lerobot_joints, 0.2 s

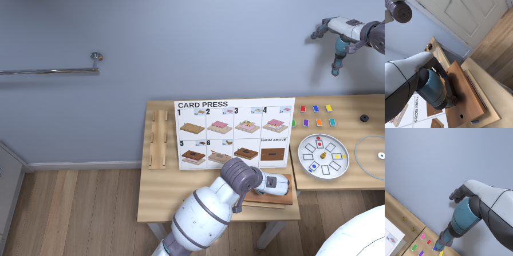R joints 52 47 -17 113 48 -89 28, 702 -329 1216, 13 7 -99, 99 5 14, 119, tips 21 -14 152, 30 130 154, 6 130 155. L joints 28 23 -46 124 49 -77 -53, 418 -97 901, 32 -12 -94, 31 95 -2, 31, tips 22 -22 153, 22 -92 154, 9 -56 79. Torso joints 554. Base. Camera 86 199 1991, 50 -7 -87, -21 -98 -4
{"right_j1.pos": 52.4, "right_j2.pos": 47.4, "right_j3.pos": -16.7, "right_j4.pos": 113.1, "right_j5.pos": 48.1, "right_j6.pos": -89.3, "right_j7.pos": 28.3, "right_grip.pos": 100, "right_thumb_x.pos": 21.3, "right_thumb_y.pos": -13.6, "right_thumb_z.pos": 151.9, "right_index_x.pos": 29.9, "right_index_y.pos": 129.6, "right_index_z.pos": 153.6, "right_middle_x.pos": 5.8, "right_middle_y.pos": 130.3, "right_middle_z.pos": 154.5, "left_j1.pos": 27.9, "left_j2.pos": 23.1, "left_j3.pos": -46.2, "left_j4.pos": 124.5, "left_j5.pos": 49.0, "left_j6.pos": -77.3, "left_j7.pos": -53.2, "left_grip.pos": 26, "left_thumb_x.pos": 21.6, "left_thumb_y.pos": -22.3, "left_thumb_z.pos": 153.2, "left_index_x.pos": 21.6, "left_index_y.pos": -92.4, "left_index_z.pos": 154.5, "left_middle_x.pos": 8.6, "left_middle_y.pos": -55.7, "left_middle_z.pos": 78.9, "t1.pos": 553.8, "forward.pos": 0.0, "left.pos": 0.0, "turn_left.pos": 0.0}

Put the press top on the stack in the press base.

{"right_j1.pos": 52.4, "right_j2.pos": 47.4, "right_j3.pos": -16.7, "right_j4.pos": 113.2, "right_j5.pos": 48.1, "right_j6.pos": -89.4, "right_j7.pos": 28.3, "right_grip.pos": 100, "right_thumb_x.pos": 21.2, "right_thumb_y.pos": -13.5, "right_thumb_z.pos": 151.9, "right_index_x.pos": 30.0, "right_index_y.pos": 129.5, "right_index_z.pos": 153.6, "right_middle_x.pos": 5.7, "right_middle_y.pos": 130.2, "right_middle_z.pos": 154.5, "left_j1.pos": 27.3, "left_j2.pos": 24.5, "left_j3.pos": -45.4, "left_j4.pos": 124.5, "left_j5.pos": 50.1, "left_j6.pos": -76.0, "left_j7.pos": -54.6, "left_grip.pos": 13, "left_thumb_x.pos": 23.4, "left_thumb_y.pos": -47.0, "left_thumb_z.pos": 148.2, "left_index_x.pos": 25.6, "left_index_y.pos": -68.4, "left_index_z.pos": 149.5, "left_middle_x.pos": 8.7, "left_middle_y.pos": -54.9, "left_middle_z.pos": 79.5, "t1.pos": 553.9, "forward.pos": 0.1, "left.pos": 0.0, "turn_left.pos": 0.0}
